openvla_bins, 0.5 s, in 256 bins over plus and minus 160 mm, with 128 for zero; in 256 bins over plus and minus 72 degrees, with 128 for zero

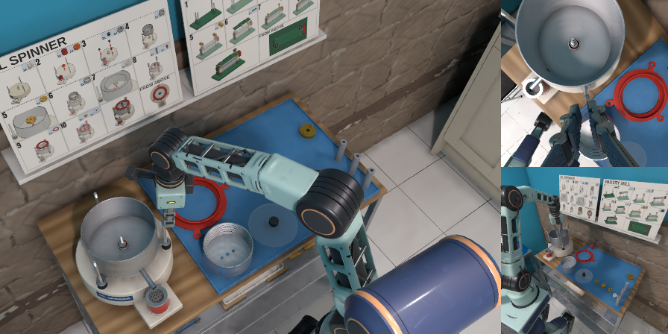R -195 119 1366, -13 55 83, -14 -83 53, 13. Base. Camera 1445, 6 -57 -82

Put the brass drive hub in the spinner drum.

186 87 192 125 149 166 24 128 128 128
